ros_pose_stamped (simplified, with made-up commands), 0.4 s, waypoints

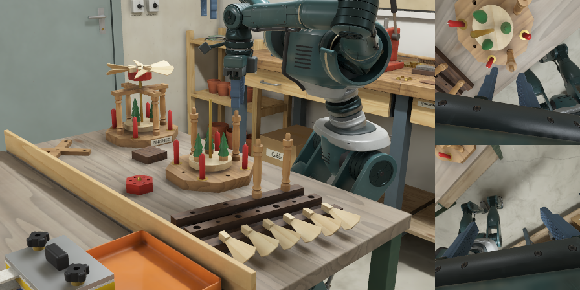R 304 -326 359, 0 0 -100, 0 -100 0, 110. L 377 211 187, 0 0 -100, -53 -85 0, 34. Base. Camera 787 1428 500, -27 -91 -32, -96 28 1
right_pose: {position: {x: 0.3043, y: -0.3258, z: 0.3594}, orientation: {x: -1.000, y: 0.000, z: 0.001, w: 0.001}}
right_gripper: {position: 0.1100}
left_pose: {position: {x: 0.3765, y: 0.2111, z: 0.1867}, orientation: {x: -0.961, y: 0.276, z: -0.002, w: 0.001}}
left_gripper: {position: 0.0339}
base: {forward: 0.0000, left: 0.0000, turn_left: 0.000}

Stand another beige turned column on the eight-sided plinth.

right_pose: {position: {x: 0.3041, y: -0.3254, z: 0.3599}, orientation: {x: -1.000, y: 0.000, z: 0.001, w: 0.000}}
left_pose: {position: {x: 0.3886, y: 0.3104, z: 0.2005}, orientation: {x: -0.961, y: 0.275, z: -0.001, w: 0.000}}
